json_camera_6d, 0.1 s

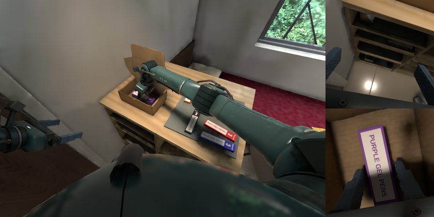R -118 -78 723, -29 47 83, 51 -66 55, 45. L -351 73 456, 31 -3 95, 90 33 -28, 110. Base. Head -12 50. Camera 540, 0 -64 -77
{"right": {"position": [-0.118, -0.078, 0.723], "rotation": [-0.809, -0.586, 0.042, 0.508, -0.662, 0.551], "gripper": 0.045}, "left": {"position": [-0.351, 0.073, 0.456], "rotation": [0.308, -0.942, -0.134, 0.900, 0.335, -0.281], "gripper": 0.110}, "base": [0.000, 0.000, 0.000], "head": [-0.208, 0.874]}

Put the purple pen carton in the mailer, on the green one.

{"right": {"position": [-0.118, -0.079, 0.722], "rotation": [-0.809, -0.586, 0.043, 0.508, -0.662, 0.551], "gripper": 0.050}, "left": {"position": [-0.351, 0.073, 0.456], "rotation": [0.308, -0.942, -0.135, 0.899, 0.335, -0.282], "gripper": 0.110}, "base": [0.000, 0.000, 0.000], "head": [-0.208, 0.874]}
